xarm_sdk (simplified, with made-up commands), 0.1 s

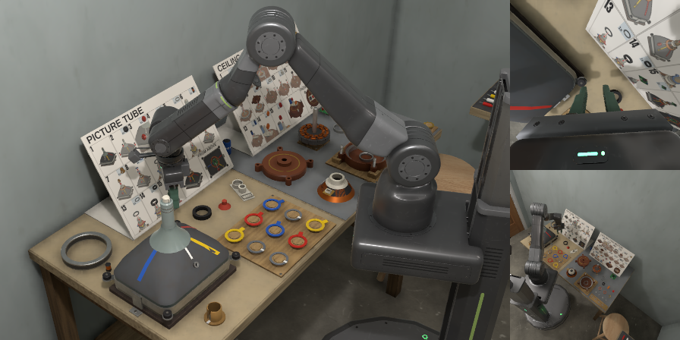R 639 25 101, 0 1 -100, 43 -90 -1, 29. Base. Camera 152 1361 1198, 16 -80 -58, -98 -20 0
arm.set_servo_cartesian([639.0, 24.6, 101.4, -179.6, -0.1, 25.8])
arm.set_gripper_position(226)
base.move(0.0, 0.0, 0.0)

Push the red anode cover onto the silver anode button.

arm.set_servo_cartesian([599.3, -27.4, 92.7, -179.6, -0.1, 24.8])
base.move(0.1, 0.1, 0.0)
